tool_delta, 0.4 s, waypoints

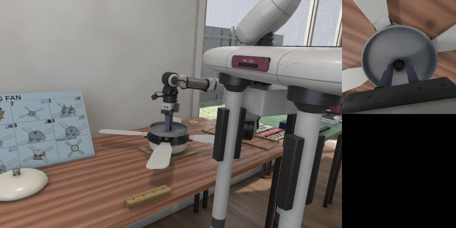R 4 361 1140, 0 100 0, 28 0 96, 32. Base. Camera 490, 1 25 97, 100 -4 0

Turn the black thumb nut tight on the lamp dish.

R500500500500500515482 B500500500
